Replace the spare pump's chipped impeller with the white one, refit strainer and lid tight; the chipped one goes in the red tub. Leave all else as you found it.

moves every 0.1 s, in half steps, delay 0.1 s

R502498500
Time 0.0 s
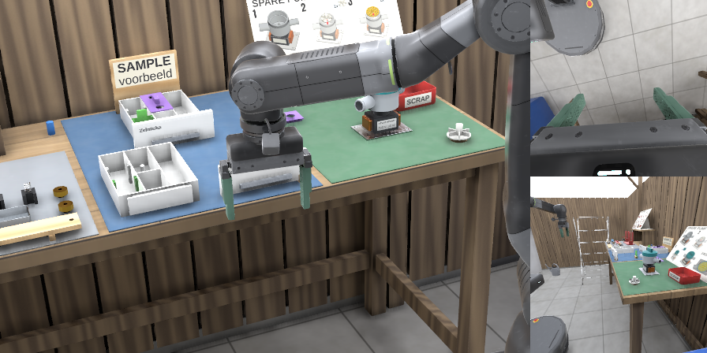C526 R494661553500600500402500478110e576574523

B502499500
B507495502
B515490503
B522484505
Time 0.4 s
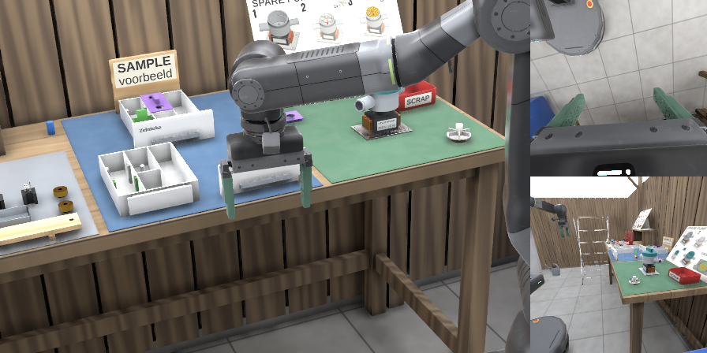C526 R495661556500600500402500478110e578574526

R503500505 B529479506
B535475508
B541472509
B546468510
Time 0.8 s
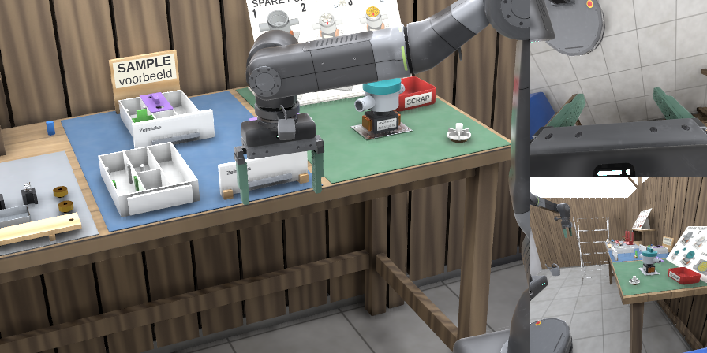C526 R501661570500600500403500476110e584574542

B551465511
B554463512
B556462512
B557461512
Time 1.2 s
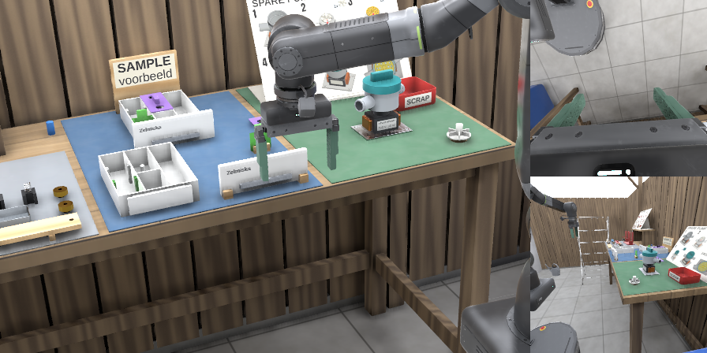C526 R509661593500600500404500473110e593574567

B558460513
B558460513
B556462512
B553464511
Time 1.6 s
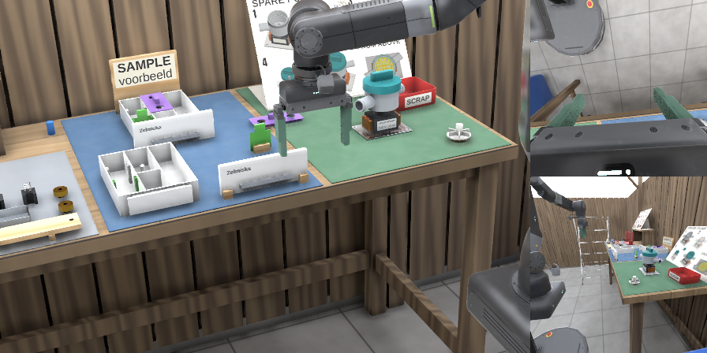C526 R517661617500600500405500469110e602574595

B550466511
B546468510
B541471509
B534476508
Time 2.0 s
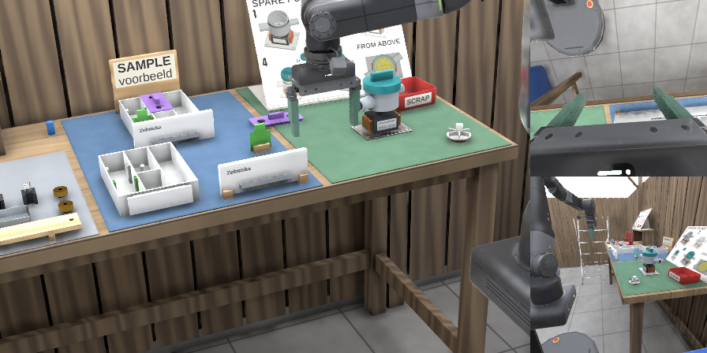C526 R522661637500600500406500466110e608574618

B528481506
B521485504
B514490503
B507495502
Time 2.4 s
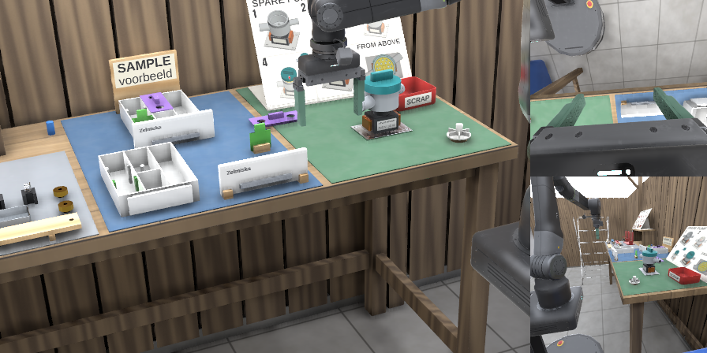C526 R525661647500600500406500465110e611574629

hold
hold
hold
hold
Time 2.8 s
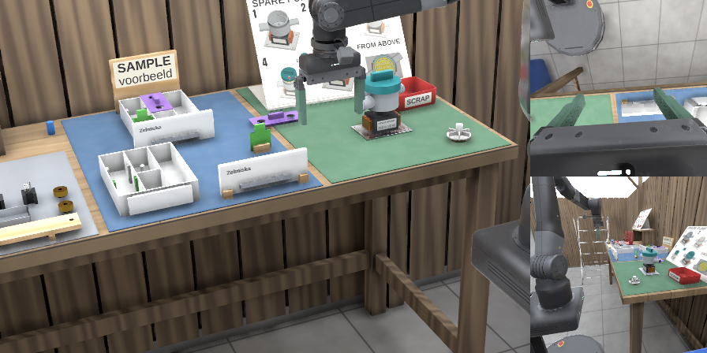C526 R525661647500600500407500465110e611574629

R508498515500508500500
R513496533500516500500
R523494562500530500500
R533492588500544500500
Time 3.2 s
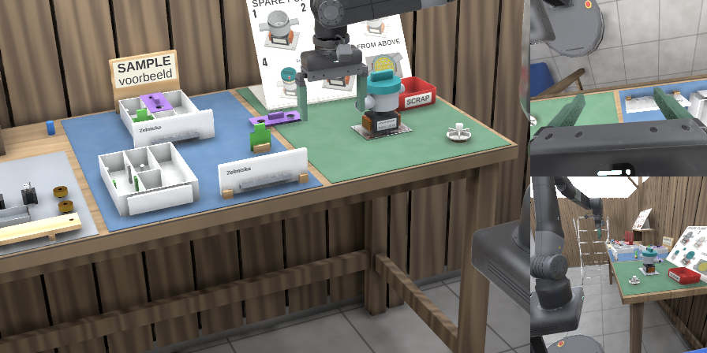C526 R527660654500600500403500477110e612574631

R540492607500554500500
R541492616500558500500
R543492618502560501500
R542490620502560501500
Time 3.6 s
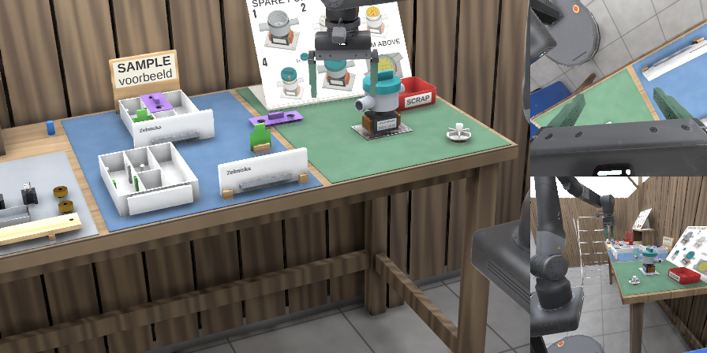C526 R535659678500600500402500519110e613574636

R542490620500560500500
R542490620501560498500
R545492619503560499500
R545492619502560501500
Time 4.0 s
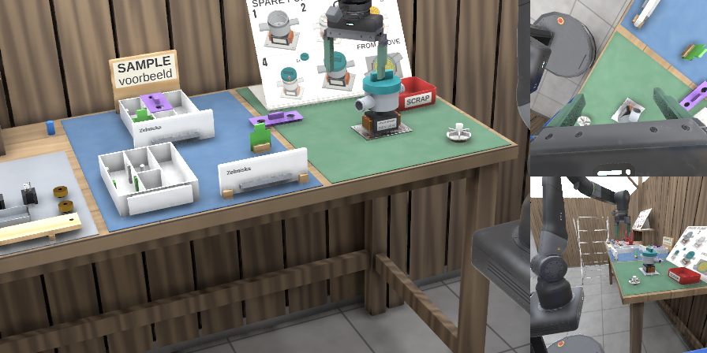C526 R544657704500600499420500560110e610575644

R543492618502560501500
R542494620501560498500
R542500620501560498500
R541506616502560501500
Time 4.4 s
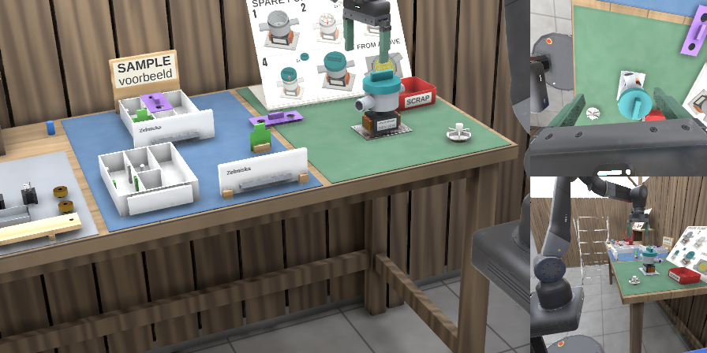C526 R552656730500600499454501589110e606579657

R537518602502554501500
R533528584500546500500
R521532553501534498500
R509528524503522499500
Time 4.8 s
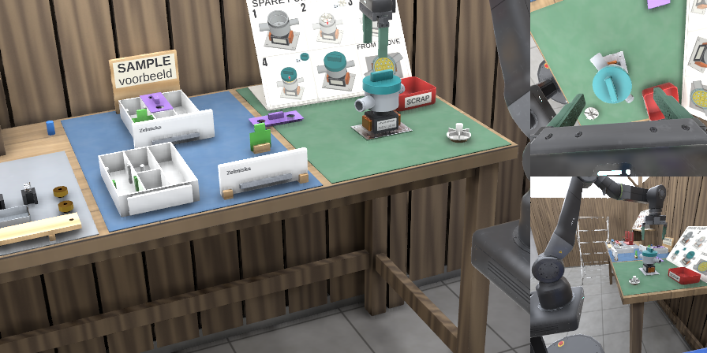C526 R559661749500600499487501599110e602585669

R503516505
hold
hold
hold
hold
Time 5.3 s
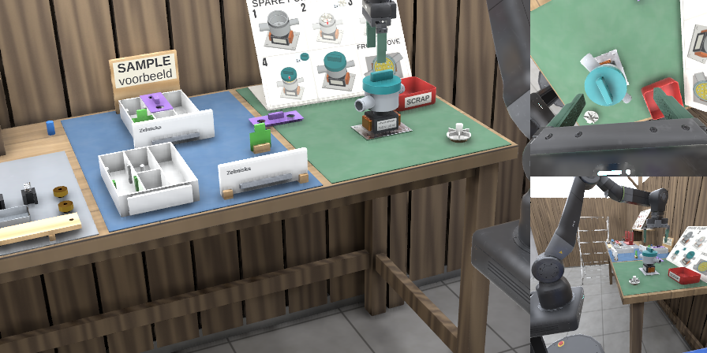C526 R559664749500600500491500600110e602585670

hold
R503496497
hold
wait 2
R507508485
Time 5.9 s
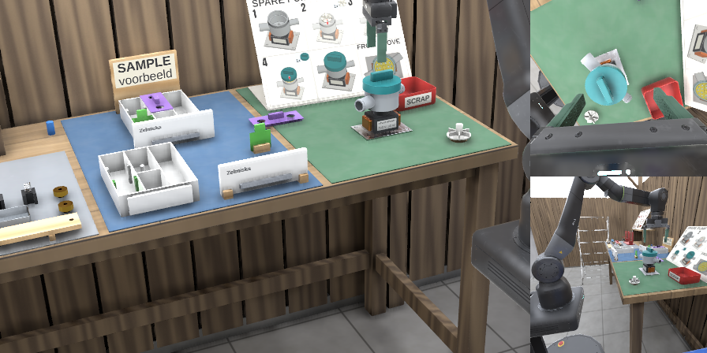C526 R559663749500600500491500600110e602585670

R513522473
R515542467
R514560469
R508560480
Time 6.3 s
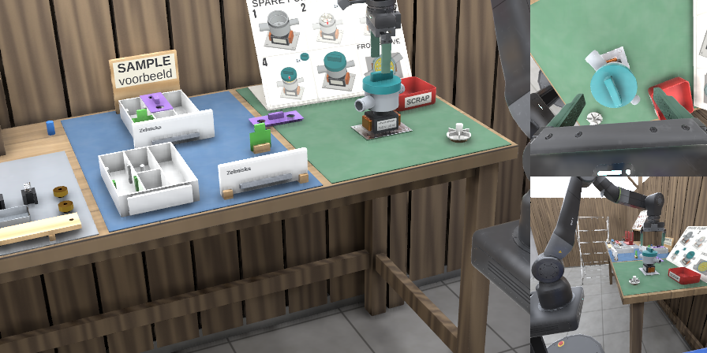C526 R561672743500600500491500600110e604583667

R505550491
R503536499
R503522499
R501510498
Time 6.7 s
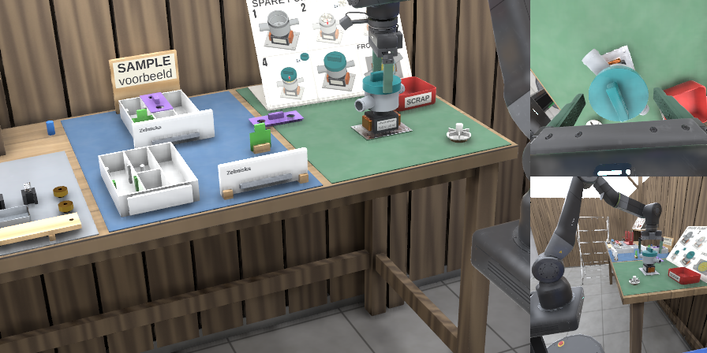C526 R562681743500600500491500600110e602584668

hold
hold
R503498499
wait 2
R501498498500500500460
R501498498500500500460
R503500499500500500460
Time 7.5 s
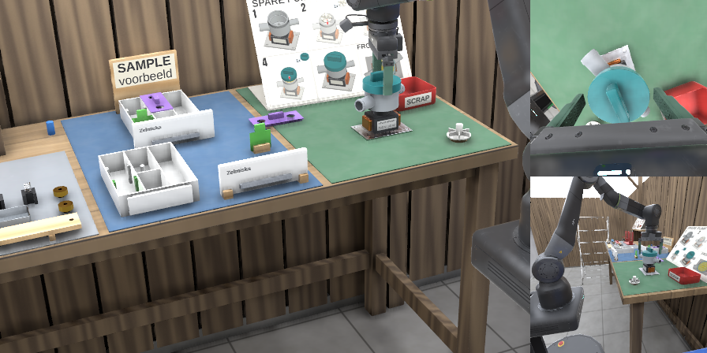C526 R562681742500600500491500600110e602584668

R503500499500500500460
R503500499500500500490
R503500499500500500490
R503498499500474500490
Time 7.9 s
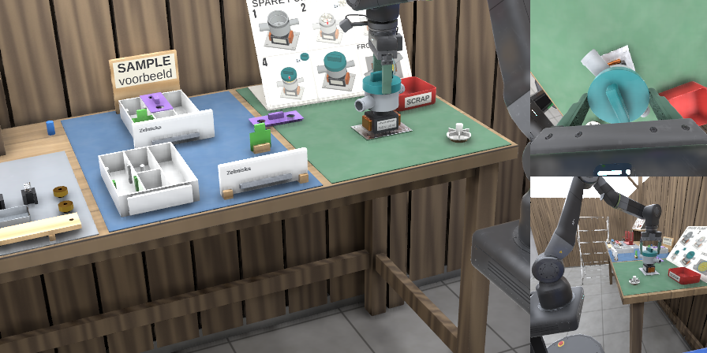C526 R562681743500600500491500600090e602584668

R503496499500428500500
R503494499500394500500
R503494499500382500500
R503494499500382500500
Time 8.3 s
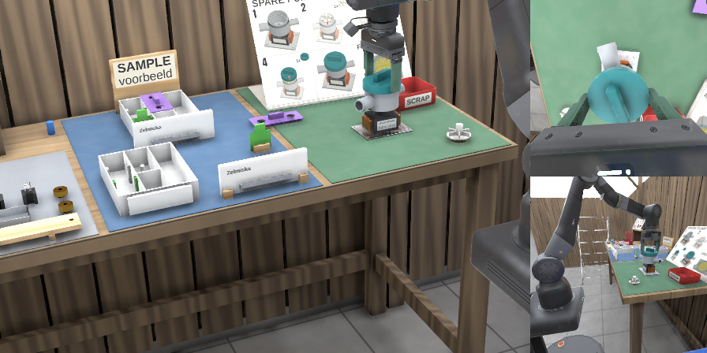C526 R562681743500600500431500573090e602584668

R503494499500384500500
R503494499500384500500
R503494497500384500500
R503494497500384500500
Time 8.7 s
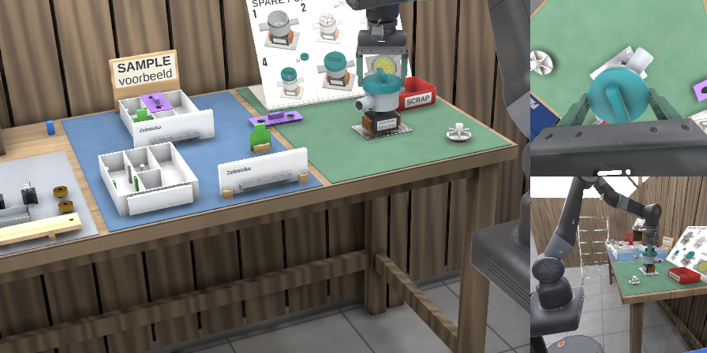C526 R561681743500600500400500494090e602584668

R503494497500384500500
R503494497500384500500
R503494497500384500500
R503494497500384500500
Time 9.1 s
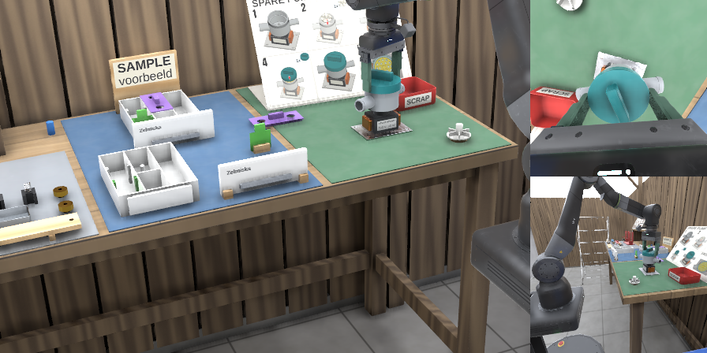C526 R561681743500600500440500420090e602584668

R503494497500384500500
R503494497500384500500
R503494497500384500500
R505494497500384500500
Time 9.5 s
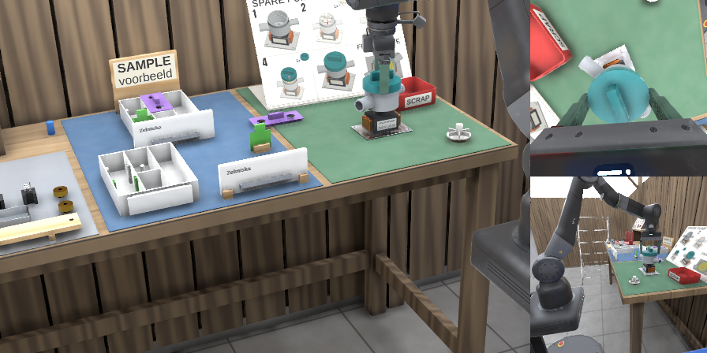C526 R561681742500600500522500402090e602584668

R505494497500384500500
R505494497500384500500
R504494499500384500500
R504494499500410500500
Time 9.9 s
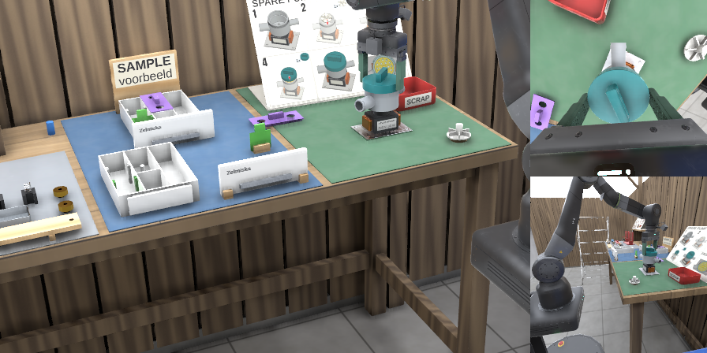C526 R561681742500600500589500454090e602584668

R504494499500456500500
hold
hold
R503498499500500500500
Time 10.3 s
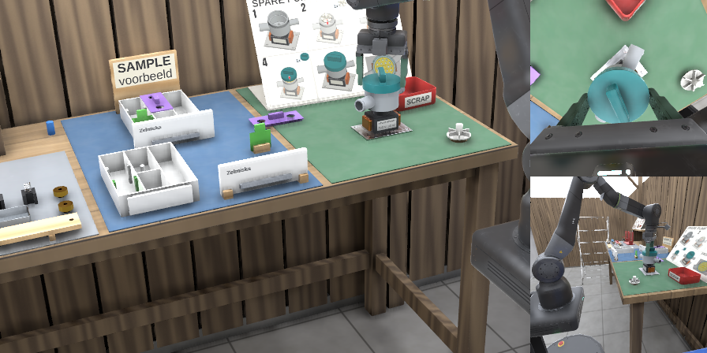C526 R561681742500600500596500473090e602584668

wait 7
R503498499500500500511
hold
hold
hold
hold
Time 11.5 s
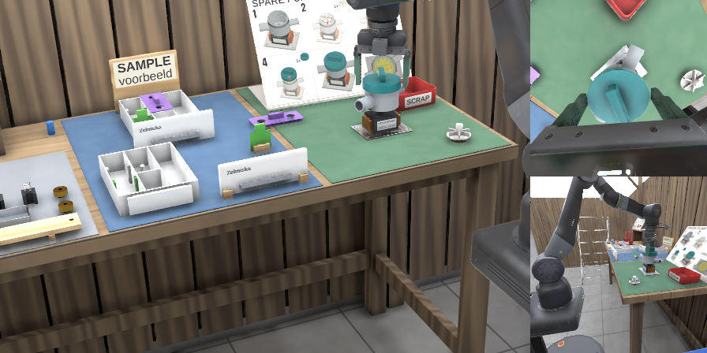C526 R562681742500600500596500472101e602584668

R501500498500532500500
R503500499500578500500
R503500499500606500500
R503498499500614500500
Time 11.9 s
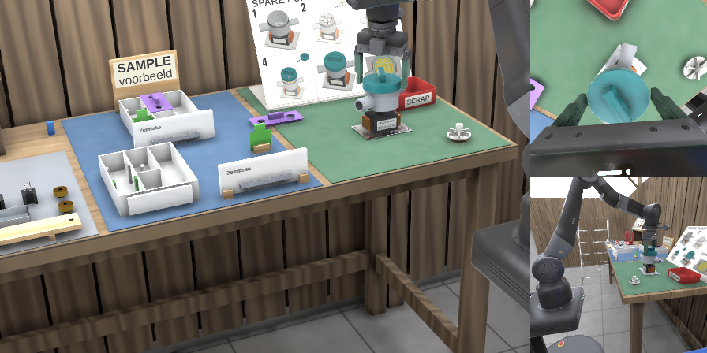C526 R562681742500600500579500439101e602584668

R501498498500616500500
R501498498500616500500
R501498498500616500500
R503498499500616500500
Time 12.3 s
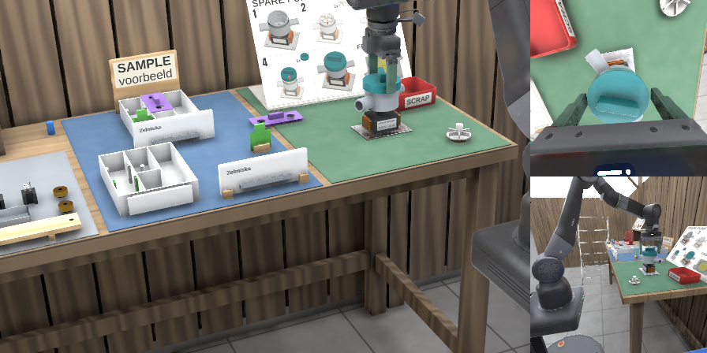C526 R561681742500600500505500400101e602584668

R502498501500614500500
R502498501500614500500
R503500499500616500500
R503500499500616500500
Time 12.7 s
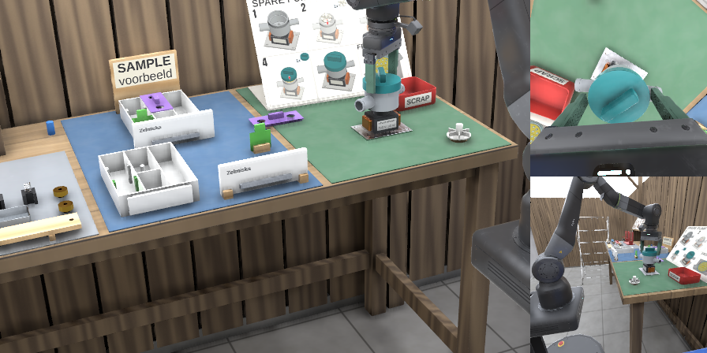C526 R562681743500600500427500431101e602584668

R501498498500616500500
R501498498500616500500
R503498499499614502500
R503498499499614502500
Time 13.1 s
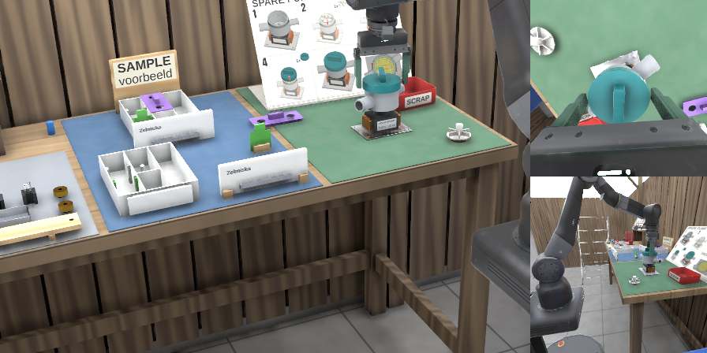C526 R562681743500600500401500511101e602584668

R503498499500616500500
R501498498500616500500
R501498498500616500500
R503498499500614500500
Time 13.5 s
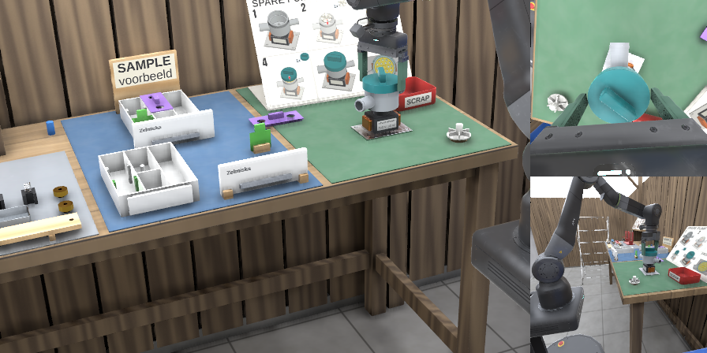C526 R562681743500600500444500583101e602584668

R503500499500584500500
R503500499500540500500
hold
hold
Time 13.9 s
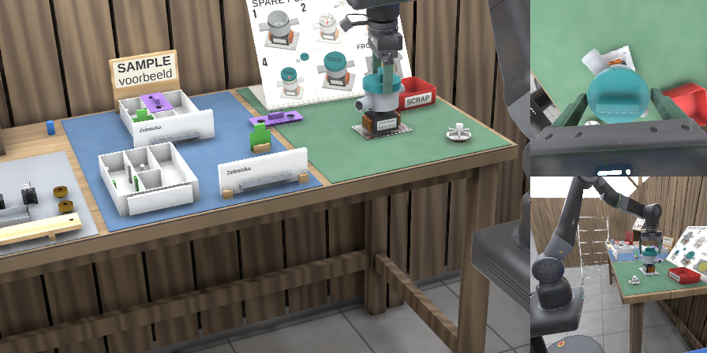C526 R562681743500600500491500600101e602584668

R501498498500498500460
R501498498500498500460
R501498498500500500460
hold
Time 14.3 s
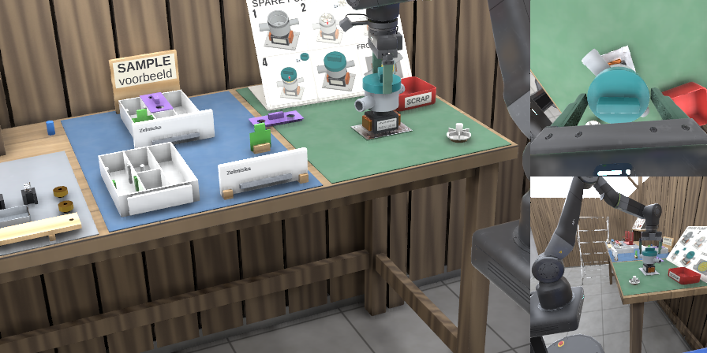C526 R562681743500600500490500599101e602584668

hold
R503498499502500501460
R503498499502498501490
R503496499502470501490
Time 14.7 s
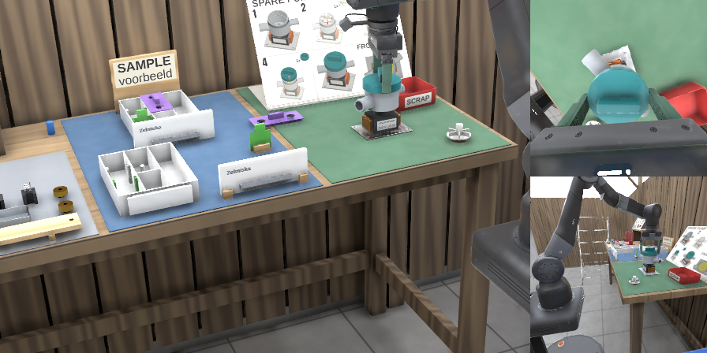C526 R562681743500600500490500600090e602584668

R503494499502424501490
R503494499502394501500
R503494499502384501500
R503494499502384501500
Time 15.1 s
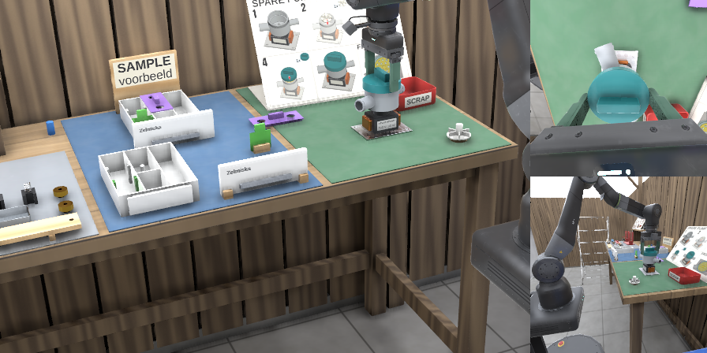C526 R562681743500600500437500578090e602584668

R503494499499384502500
R503494499499384502500
R503494499501384503500
R503494499501384503500
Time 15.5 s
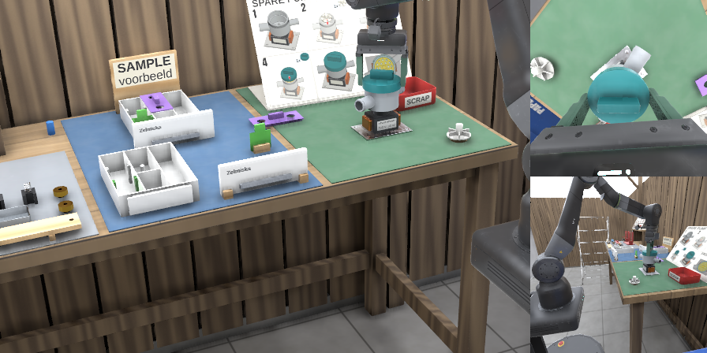C526 R561681743500600500400500502090e602584668

R503494497499384502500
R503494497499384502500
R503494497499384502500
R503494497499386502500
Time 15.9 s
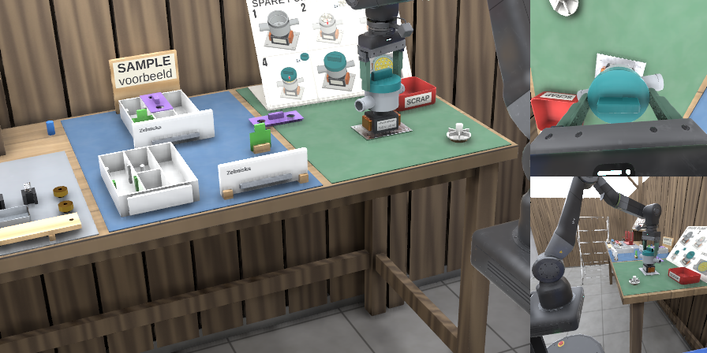C526 R561680743500600500434500425090e602584668

R503494497499386502500
R503494497500384500500
R503492497500384500500
R503492497500384500500
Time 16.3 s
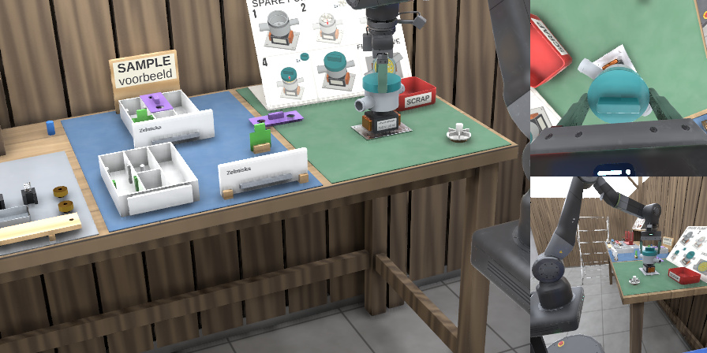C526 R561680742500600500514500401090e602584668

R505492497500384500500
R504492499500384500500
R504492499500384500500
R504494499500414500500
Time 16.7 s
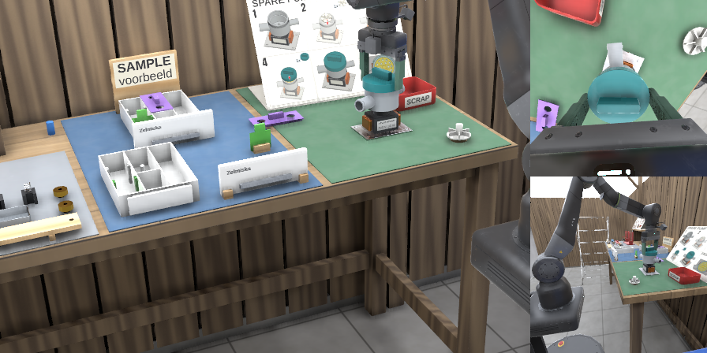C526 R561680742500600500585500447090e603584668

R503494499500462500500
hold
R503494499500498500500
hold
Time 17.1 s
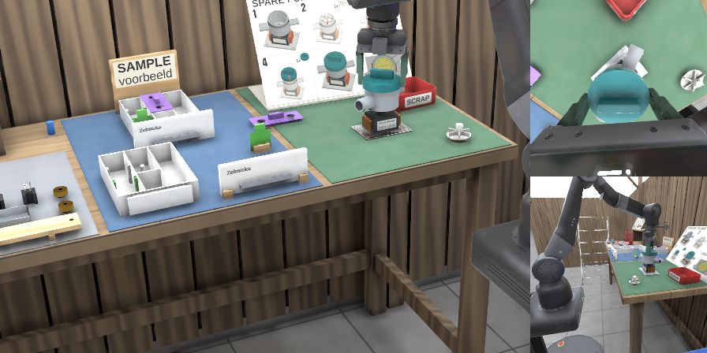C526 R561680742500600500596500472090e603584668

R503498499
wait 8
R503498499500500500512
hold
hold
hold
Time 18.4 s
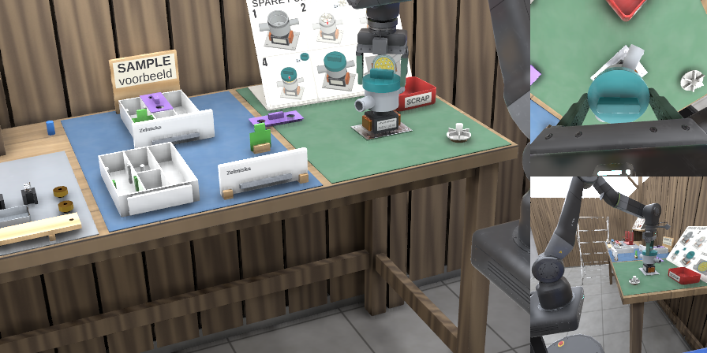C526 R561680742500600500596500473099e603584668

hold
hold
R501500498500514500500
R501500498500558500500
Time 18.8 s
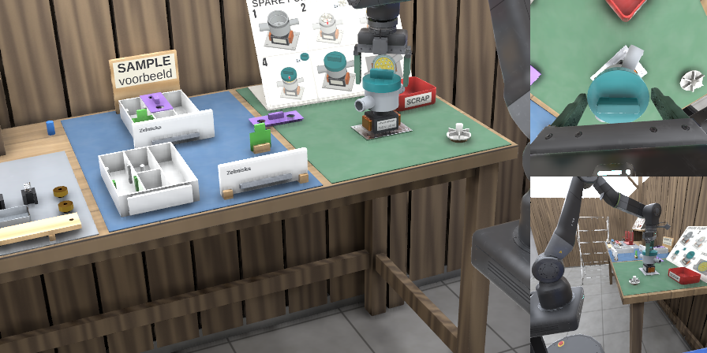C526 R561680742500600500595500469102e602584668

R503498499500598500500
R503498499500614500500
R503498499500614500500
R501498498500614500500
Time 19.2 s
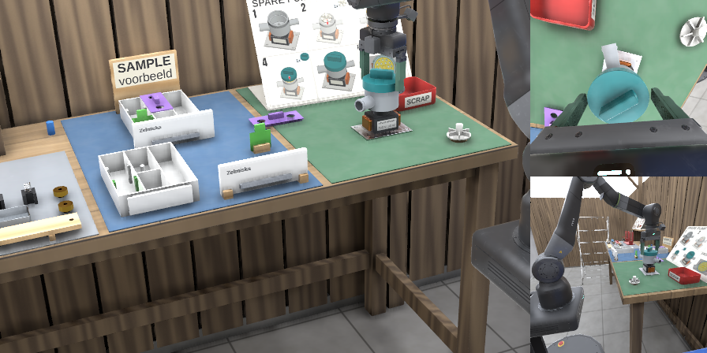C526 R562680742500600500545500411102e602584668

R501498498500616500500
R503498499500616500500
R503498499500616500500
R503498499499616502500
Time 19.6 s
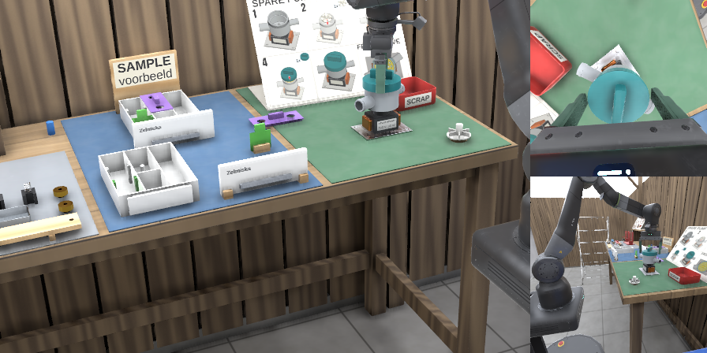C526 R562680742500600500461500408102e602584668

R500500500499614502500
R503500499500614500500
R503498499498616499500
R501498498500616500500
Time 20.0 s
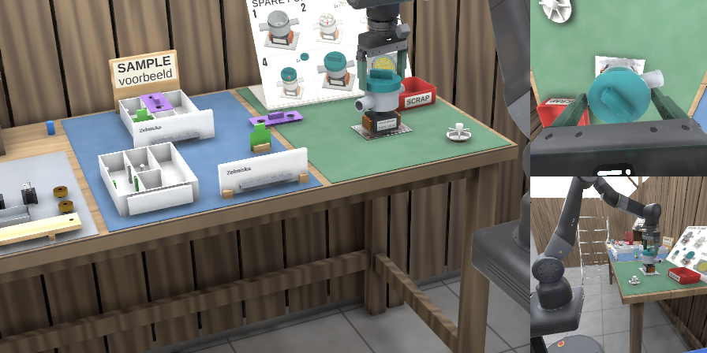C526 R562680742500600500405500470102e602584668

R501498498500616500500
R503498499500616500500
R503498499500616500500
R503500499500614500500
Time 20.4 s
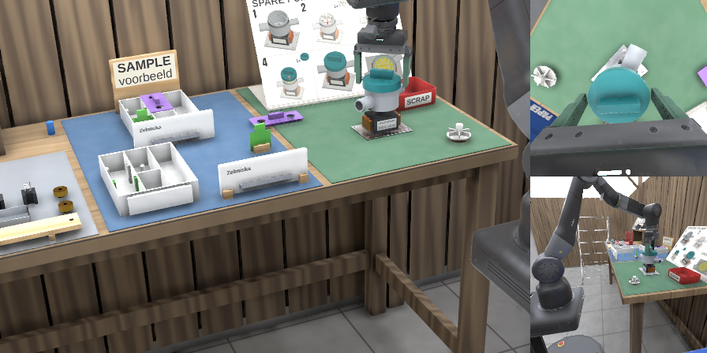C526 R562680743500600500415500553102e602584668

R501500498500614500500
R503498499500616500500
R503498499502602501500
R503498499502558501500
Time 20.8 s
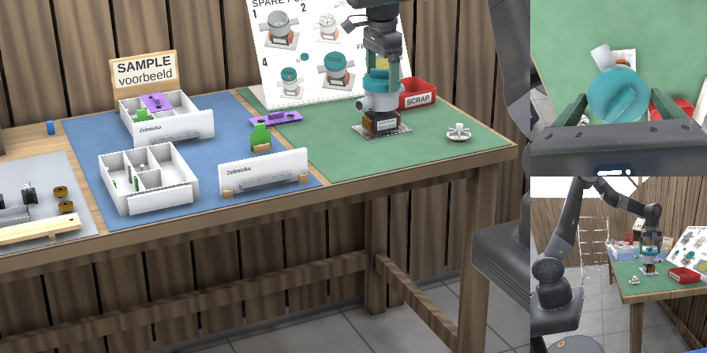C526 R562680743500600500482500598102e602584668

hold
R501498498
hold
R501498498500500500460
R503498499500500500460
R503498499499500502460
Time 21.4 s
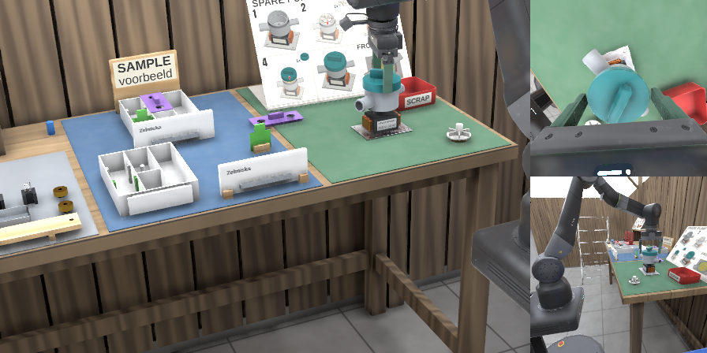C526 R562680743500600500490500599102e602584668

hold
R501498498500500500490
R501498498500500500490
R501498498500486500490
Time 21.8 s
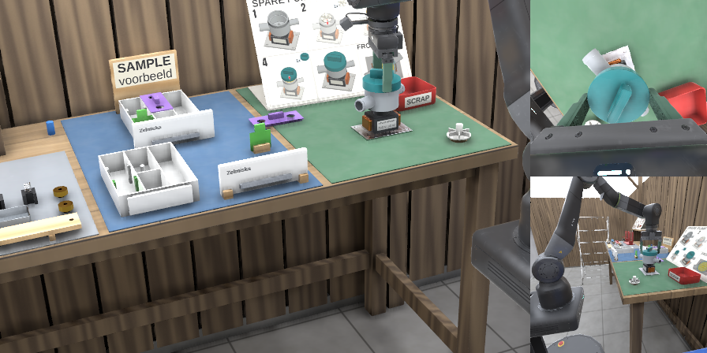C526 R562680743500600500489500599090e603584668

R501496498500442500500
R501494498500404500500
R501494498500388500500
R501494498500384500500
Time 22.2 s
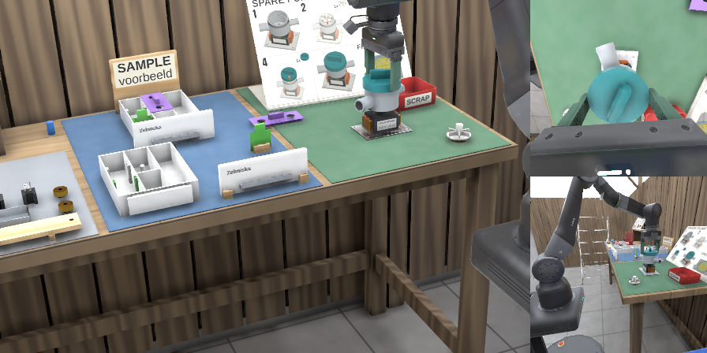C526 R562680743500600500435500576090e603584668

R501494498500384500500
R503494499500384500500
R503494497500384500500
R503494497500384500500
